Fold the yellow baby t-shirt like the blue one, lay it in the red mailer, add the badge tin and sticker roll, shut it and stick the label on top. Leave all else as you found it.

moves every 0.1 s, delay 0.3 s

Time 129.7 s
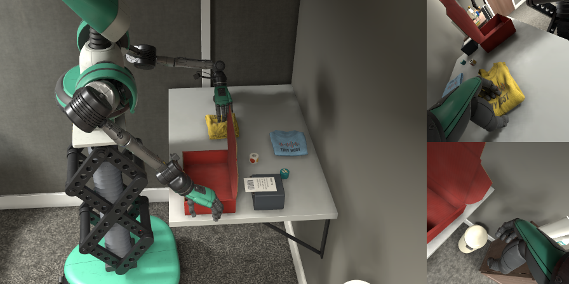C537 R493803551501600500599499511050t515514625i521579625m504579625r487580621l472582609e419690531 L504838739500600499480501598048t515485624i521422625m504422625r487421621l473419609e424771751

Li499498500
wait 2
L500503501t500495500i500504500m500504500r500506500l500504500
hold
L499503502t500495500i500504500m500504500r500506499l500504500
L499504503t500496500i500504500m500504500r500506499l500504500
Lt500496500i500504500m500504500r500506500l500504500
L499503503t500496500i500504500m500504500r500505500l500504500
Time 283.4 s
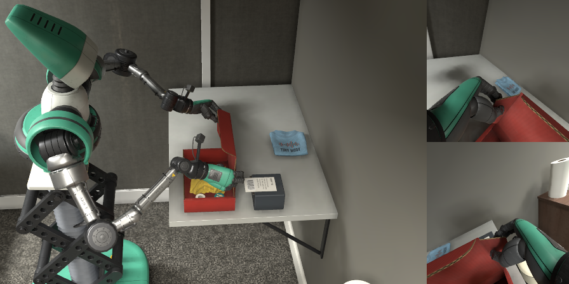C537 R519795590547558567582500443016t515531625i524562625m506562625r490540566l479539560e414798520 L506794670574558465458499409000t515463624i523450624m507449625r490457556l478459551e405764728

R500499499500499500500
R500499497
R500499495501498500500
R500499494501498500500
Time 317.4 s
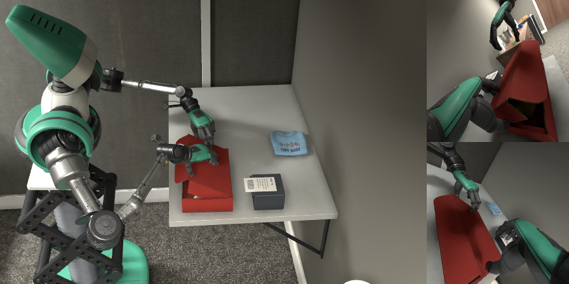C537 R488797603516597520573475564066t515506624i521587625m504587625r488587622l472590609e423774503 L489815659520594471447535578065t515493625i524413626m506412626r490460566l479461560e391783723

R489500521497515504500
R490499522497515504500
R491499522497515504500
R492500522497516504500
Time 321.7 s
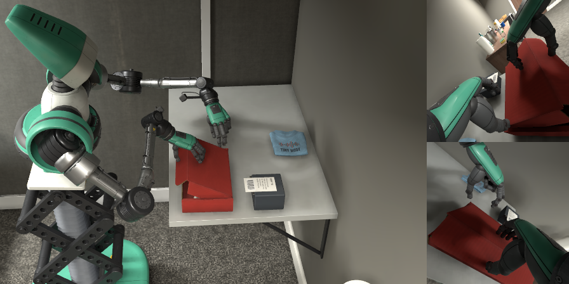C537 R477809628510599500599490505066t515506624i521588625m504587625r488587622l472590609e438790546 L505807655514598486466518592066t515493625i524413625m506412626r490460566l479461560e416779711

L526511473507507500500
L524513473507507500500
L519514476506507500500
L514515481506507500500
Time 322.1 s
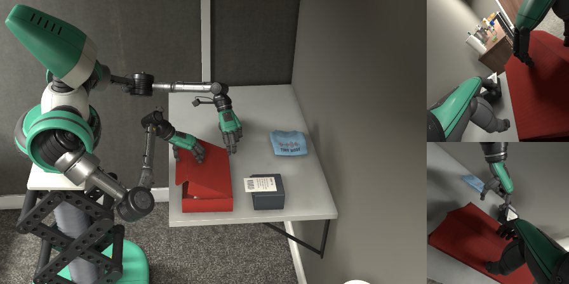C537 R477809628510599500599490505066t515506624i521588625m504587625r488587622l472590609e438790546 L515810647511599493474510596066t515493625i524413625m506412626r490460566l479461560e426776702

L508516487504504499500
Rt500502501 L504518491
L501520495
L501519496500500500500
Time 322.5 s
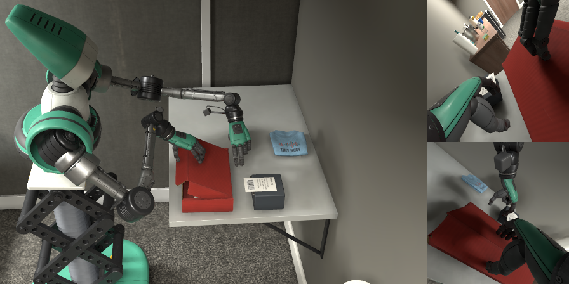C537 R477809628510599500599490505066t515506624i521588625m504587625r488587622l472590609e438790546 L522816638510600500484502599066t515493625i524413625m506412626r490460566l479461560e436771687

L500516497
Rt500501500 L500513499
L499511500
Rt500501499 L499510500
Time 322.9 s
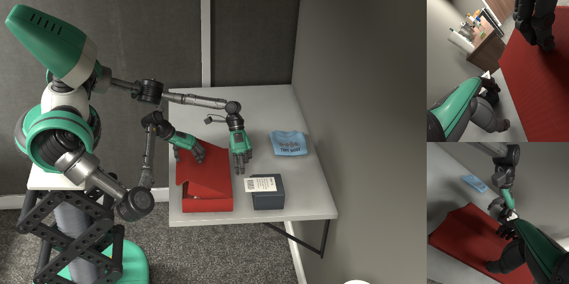C537 R477809628510599500599490505065t515507625i521588625m504587625r488587622l472590609e438790546 L523825636510599501484501599066t515493625i524413625m506412626r490460566l479461560e437772681

L498510500
L498509500
L498506500
L498503500
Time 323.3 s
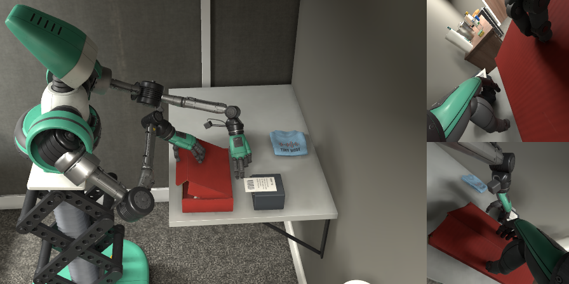C537 R477809628510599500599490505065t515507625i521588625m504587625r488587622l472590609e438790546 L522829636510599501484501599066t515493625i524413625m506412626r490460566l479461560e437774681

Rt500501500 L498502500
hold
hold
hold
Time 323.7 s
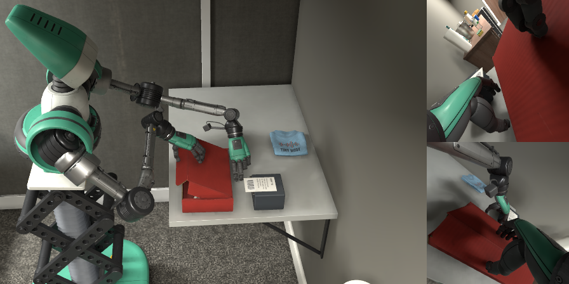C537 R477809628510599500599490505066t515507624i521588625m504587625r488587622l472590609e438790546 L521831636510599501484501599066t515493625i524413625m506412626r490460566l479461560e436775681

Rt499500500
hold
L500499499
Rt500500501
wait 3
R500501500500500499500t500501500 L498500499
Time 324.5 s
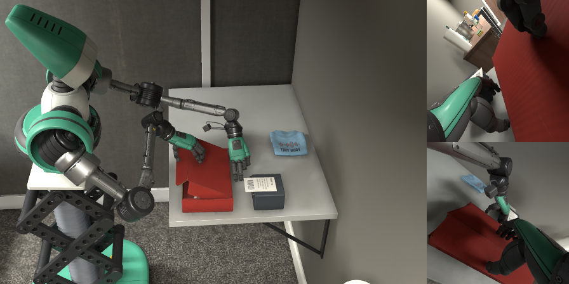C537 R477809628510599500599490505066t515506625i521588625m504587625r488587622l472590609e438790546 L521831636510599501484501599066t515493625i524413625m506412626r490460566l479461560e436775681

R500502500500500497500 L497500499
R500503500500500496500 L496500500
R501503500501500496500t500501499 L496500500
R502504500501500495500 L497500500
R502504500500500495500
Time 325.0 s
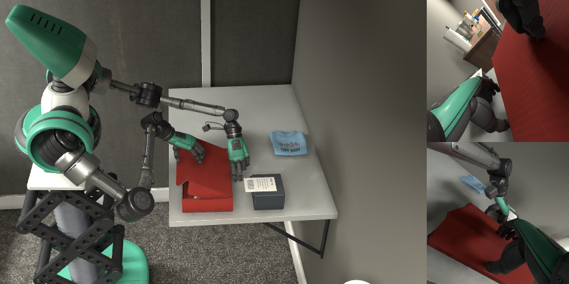C537 R477809628513599500599487505066t515506625i521588625m504587625r488587622l472590609e438790545 L520831635510599501484501599066t515493625i524413625m506412626r490460566l479461560e435776682

R502505500500500495500t501501500
R503505500500500495500
R502506500500500495500
R503505500500500495500t501502501
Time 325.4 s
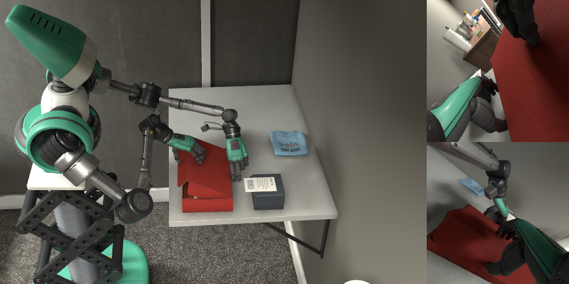C537 R478810628519598501598481505067t514506624i521588625m504587625r488587622l472590609e437790544 L519831635511599501484501599066t515493625i524413625m506412626r490460566l479461560e435777683

R503506500500500496500t501503501
R503506500501500496500
R503506500501500496500 Lt501501500
R502506500500500496500t501505500
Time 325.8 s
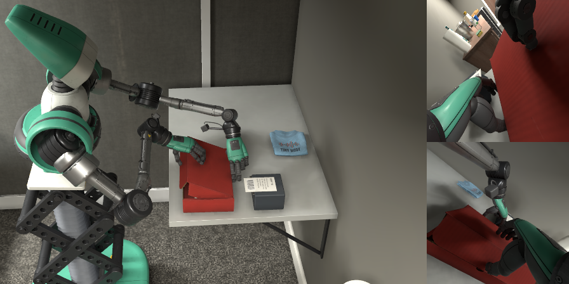C537 R479812628525597501597475505068t515504624i521588625m504587625r488587622l472590609e436791543 L520831635510599501484501599066t515493625i524413625m506412626r490460566l479461560e435777682

R502505500500500497500
R502505500500500497500
R503505500500500497500t501505500 Li500499500
R502505500
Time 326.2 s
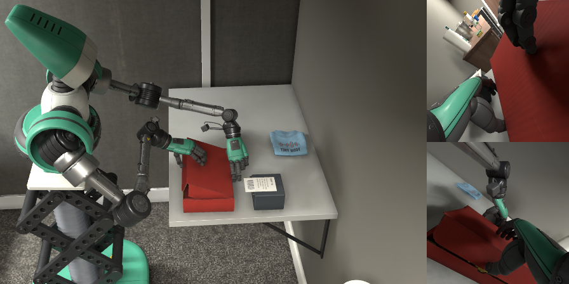C537 R480814628530595501595470505067t515505624i521588625m504587625r488587622l472590609e436791542 L520831635510599501484501599066t514494624i524413625m506412626r490460566l479461560e435777682

R502504500500500498500 Lt502501500
R501503500500500497500t501505501
R501502500
R501502500t501506501
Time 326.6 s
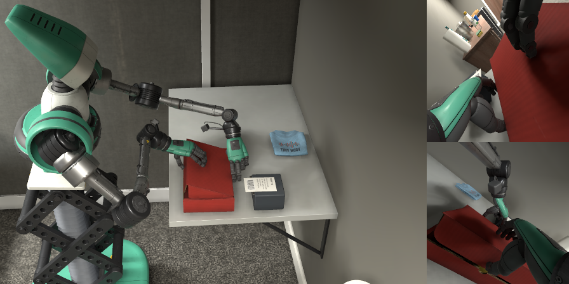C537 R480816628533595501594467505067t515505624i521588625m504587625r488587622l472590609e435792542 L520831635510599501484501599066t514494624i524413625m506412626r490460566l479461560e435776682

R502501500501501499500
L499500500
Rt501506500 Lt503500500
hold
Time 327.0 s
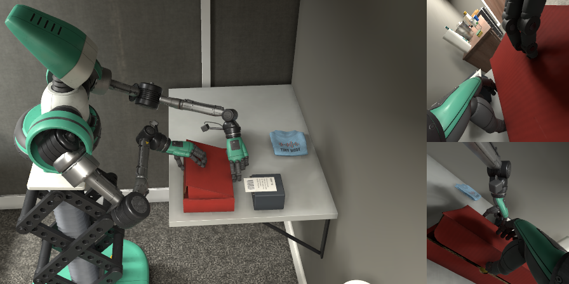C537 R480817628534594501594466505067t515505625i521588625m504587625r488587622l472590609e435792541 L520831635510599501484501599066t514494624i524413625m506412626r490460566l479461560e435776682

R501500500500500499500
R502501500500500498500t502507500
R503502500500500497500e503497499
R504502500
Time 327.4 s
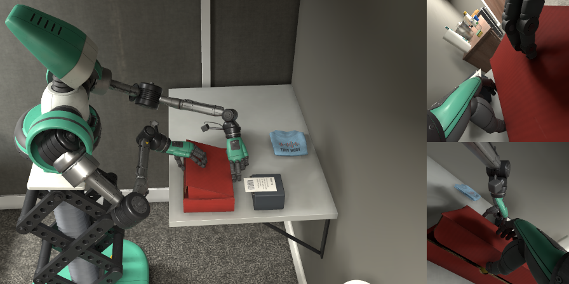C537 R480817628535594502594465504067t515505625i521588625m504587625r488587622l472590609e435792541 L520831635510599501484501599066t514493624i523413625m506412626r490460566l479461560e435777682

R504502500500500498500 Lt504501500
hold
R502502500
R501502500500500498500
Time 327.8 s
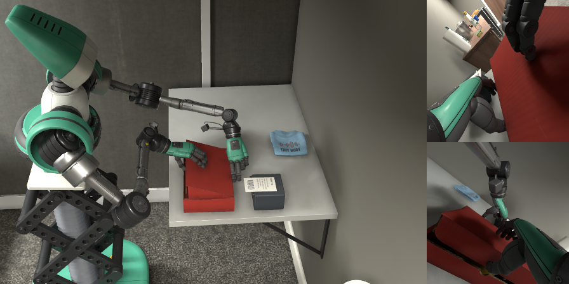C537 R481817628537593502593463505066t515506624i521588625m504587625r488587622l472590609e435792541 L520831635510599501484501599066t514494624i523413625m506412626r490460566l479461560e435777682

R501503500500500497500t501506500 Li501500500
R499504500500500496500
R498504500500500496500 Lt504501500
R498504500500500496500
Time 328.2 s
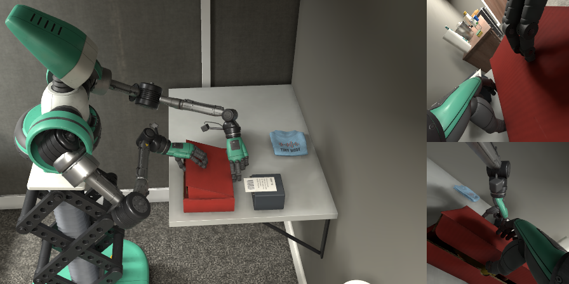C537 R481818628538592502592462505066t516507624i521588625m504587625r488587622l472590609e435792541 L520831635510599501484501599066t515494624i523413625m506412626r490460566l479461560e435777682

R498504499500500496500t500504500
R498504499
R499503500500500498500
R500502500t500503500i499499500m501499500
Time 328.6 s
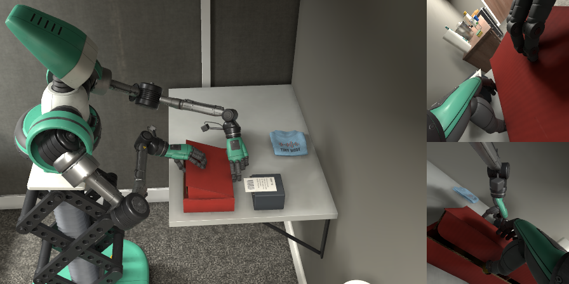C537 R480819628543590502590457505065t516508624i521588625m504588625r488587622l472590609e434792541 L520831635510599501484501599066t515494624i524413625m506412626r490460566l479461560e435777682

hold
hold
R502502499501501502500t500502501i500498501
R504502499501501504500 Lt502500500
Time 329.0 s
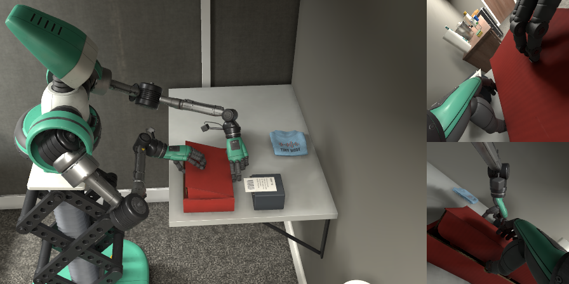C537 R480820628545589502589455505066t516508624i521588625m504588625r488587622l472590609e434793540 L520831635510599501484501599067t516494624i524413625m506412626r490460566l479461560e435777683

R504502499500501506500
R502502500500500507500
R500502500499500508500m499498500 Li500500499
R500502499499500509500t500507500
R501502499499500510500
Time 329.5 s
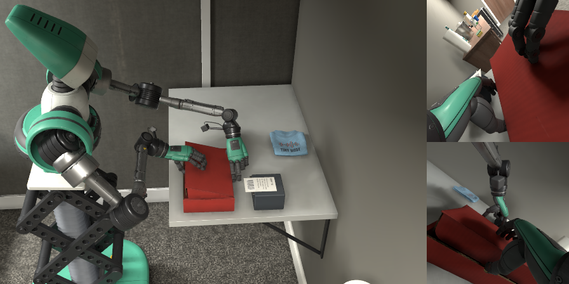C537 R481820628541591502591459504068t515504625i521587626m505588625r488587622l472590609e434793541 L519831635510599501484501599066t515494624i524413625m506412626r490460566l479461560e435777683

R501502499500500512500t499508499i501498499 Li500499500
R500503499500501512500m500497500
R500503500499501512500t500508499m500496500 Li500499501
R501503500499500512500t500507500e505497504
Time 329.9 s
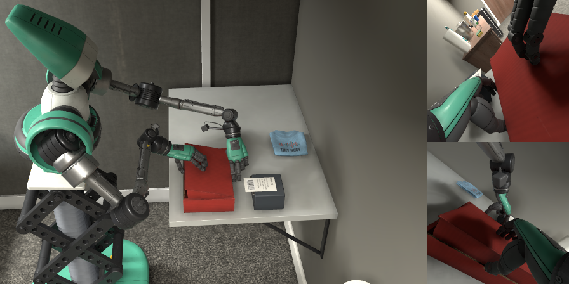C537 R480821628531595502595469504069t515504625i521587626m504589625r488587622l472590609e434793541 L519831635510599501484501599066t515494624i524413625m506412626r490460566l479461560e435777683

R501503499499500512500m499495500 Lt502500500
R500503499500500510500i499500500
R500503499500500509500 Li500501500
R500503499500500507500i500501501m499494501
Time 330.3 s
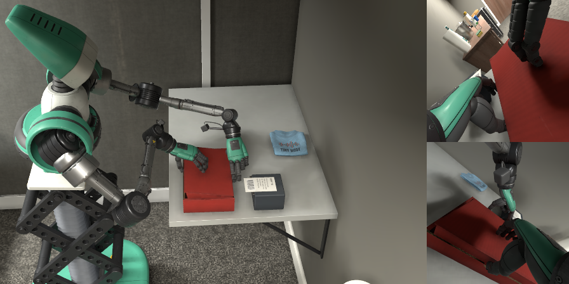C537 R480821628516599501599484504066t515506624i522586625m504589625r488587622l472590609e435792543 L519831635510599501484501599067t515494624i524412625m506412626r490460566l479461560e435777683

R500503499499500506500 Lt501500501
Rt501506501
Rm500493501
Rm500494500 Lt501500500m500501500
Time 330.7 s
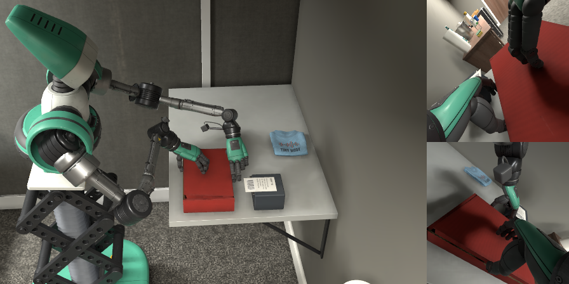C537 R480822628505600501600495505066t515507624i521587626m504589625r488587622l472590609e436792544 L519831635510599501484501599066t516494624i523412625m506412626r490460566l479461560e435777683

Lt500495500i500503500m500503499r500500499l500499498
Rt501504500 Lt500488499i500506500m500506499r500500497l500500497
Lt501483499i500508500m500508499l501500497
Rt500503500m501497500 Lt501491499i500504500m500503500r500500497l501500497
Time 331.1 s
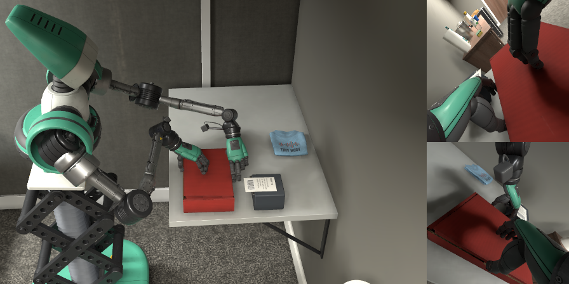C537 R480822628503600500600497505064t515508625i521587626m504587626r488587622l472590609e436791544 L519831635510599501484501599067t515494625i523413625m506413626r490460566l479461560e435777683

R499503500 Lt500501500i500499500m500498500r500500497
R499504500 Lt500507500i500497500m500496500r500500497l500500497
R499505500 Lt500508500i500496500m500496500r500499498
Rt500502499m500498500 Lt500506500l500499499
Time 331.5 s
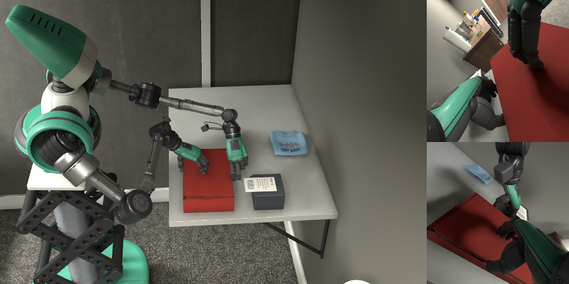C537 R480822628503600500600497505064t515508625i521587626m504586625r488587622l472590609e436792544 L519831635510599501484501599046t515480624i523419625m506419625r490460562l479461556e435777683

R498504500 Lt500505501r500499500
R498504500 Li501498500m500499501r500499502l500499501
R498505500t500501500i500500499m500499500 Lt500503500l500500502
R499505500t500499500 Lm500499500r500500503
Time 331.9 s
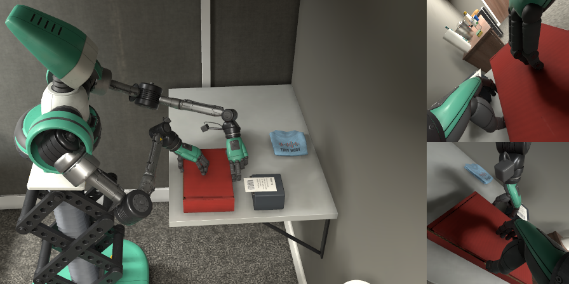C537 R480823628503600500600497505063t515508624i521587626m504586625r488587622l472590609e436792544 L519831635510599501484501599058t515488624i523415625m506415625r490459560l479460554e435777683

R499505500t500498500 Ll500501502
R498504500m500499501
R498504500t500498500 Lr500500501
R498504500 Ll501500501
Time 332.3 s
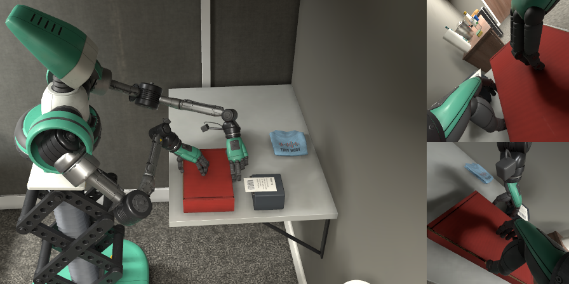C537 R479823628503600500600497505063t515509624i521587625m504586625r488587622l472590609e436792544 L519831635510599501484501599063t514492625i524414626m506414625r490459562l479460556e435777683

R498505500m500499501 Lr500500501
R498505500
Rm500499501 Lt501501500
Rm500500501
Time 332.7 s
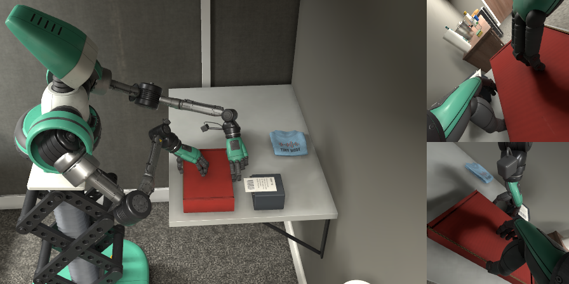C537 R479824628503600500600497505065t515507624i521587625m504587625r488587622l472590609e436792544 L519831635510599501484501599063t514492624i524414626m506414625r490459563l479461557e435777683

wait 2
L501499500
R499503500 L502499500
R499502500 L502499500r500500501l500500501
R499501500m501500501 L502499501
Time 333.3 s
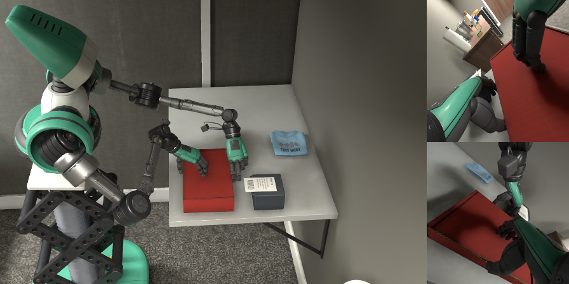C537 R479824628504600500600496505066t515506624i521587625m504587625r488587622l472590609e435792544 L519831635510599501484501599064t515492624i524414626m506414625r491459564l479461558e435777683

R499500500 L502499501t500501500i500499500m500499500r500500502l500500501
R499499500 L502499501l500500501
R499499501 L501499500
hold
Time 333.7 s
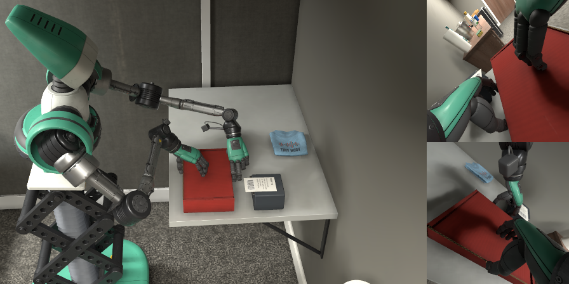C537 R479824628503600500600497505066t515506624i521587625m504587626r488587622l472590609e435792544 L520831635510599501484501599064t515493624i524414626m506414625r491459565l479461559e435776682

R500500500500500500500
R500498499m499500499 L500498501
R500495499m499500499 L501495501
R499493500 L501492501
R499493500 L501491501
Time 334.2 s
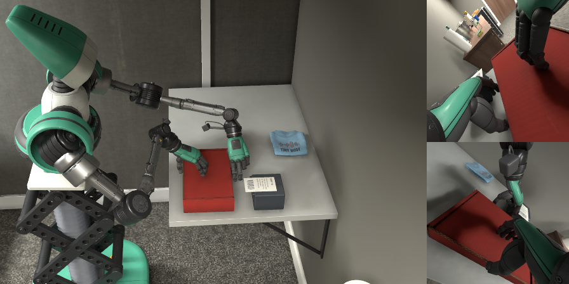C537 R479824628503600500600497505066t515506624i521587625m505587626r488587622l472590609e435792544 L520831636510599501484501599065t515493624i524413626m506413625r491459566l479461560e435776682

R499494500 L500491501
R500495500 L500491501
R500496500 L500490502
L500490502500499500500
